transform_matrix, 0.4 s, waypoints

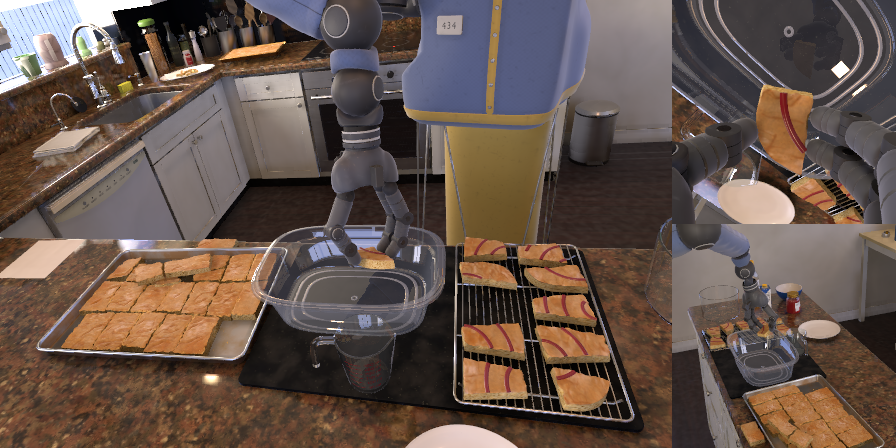R 724 -8 161, 23 8 -97, -82 55 -15, 41, tips 0 -33 176, 15 31 178, -15 31 178. Base. Camera 1229 297 615, -67 -49 -55, -50 85 -15
matrix: -0.521 -0.821 0.234 0.724 -0.830 0.551 0.085 -0.008 -0.198 -0.150 -0.969 0.161; gripper: 0.041; thumb: 0.000 -0.033 0.176; index: 0.015 0.031 0.178; middle: -0.015 0.031 0.178
base: 0.000 0.000 0.000

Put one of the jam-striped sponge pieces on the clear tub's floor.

matrix: -0.848 -0.531 0.006 0.770 -0.531 0.848 0.009 -0.114 -0.010 0.004 -1.000 0.147; gripper: 0.038; thumb: 0.000 -0.031 0.176; index: 0.015 0.029 0.178; middle: -0.015 0.030 0.178
